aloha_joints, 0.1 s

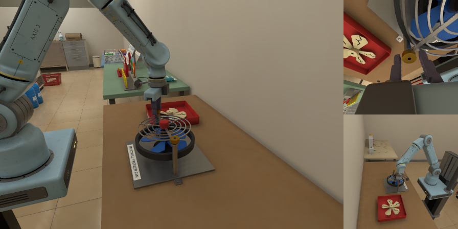R joints 4 29 16 111 -24 48 42, 520 67 139, 0 0 -100, -58 -81 0, 35. Torso joints 522. Base. Camera 356 -621 429, 28 87 -41, 95 -31 -2
[0.072, 0.508, 0.284, 1.942, -0.422, 0.838, 0.736, 0.49, 0.522, 0.000, 0.000, 0.000]

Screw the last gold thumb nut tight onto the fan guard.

[0.157, 0.512, 0.407, 1.965, -0.513, 0.843, 0.313, 0.49, 0.522, 0.000, 0.000, 0.000]
